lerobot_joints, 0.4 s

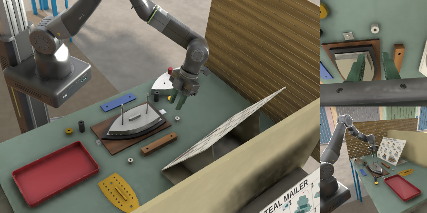R joints -13 52 65 -15 76 -47, 645 16 97, -13 -30 -95, 91 -42 1, 32. Torso joints 460. Base. Camera 1009 -903 1036, -30 65 -70, 87 48 7
{"j1.pos": -13.5, "j2.pos": 51.5, "j3.pos": 64.6, "j4.pos": -15.5, "j5.pos": 76.1, "j6.pos": -46.5, "grip.pos": 29, "t1.pos": 460.2, "forward.pos": 0.0, "left.pos": 0.0, "turn_left.pos": 0.0}

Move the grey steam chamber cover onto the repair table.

{"j1.pos": -8.3, "j2.pos": 38.8, "j3.pos": 71.1, "j4.pos": -9.1, "j5.pos": 75.8, "j6.pos": -54.5, "grip.pos": 29, "t1.pos": 460.1, "forward.pos": 0.0, "left.pos": 0.0, "turn_left.pos": 0.0}
